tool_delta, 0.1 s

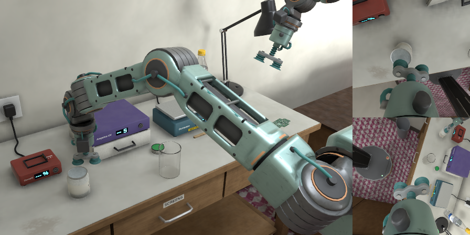R 256 379 1007, -38 91 -18, -88 -29 36, 40. L -238 652 921, 0 100 0, 99 0 14, 40. Camera 760, 1 48 88, 100 -3 0

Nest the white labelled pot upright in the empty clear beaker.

R500500500 L500499505500500500460
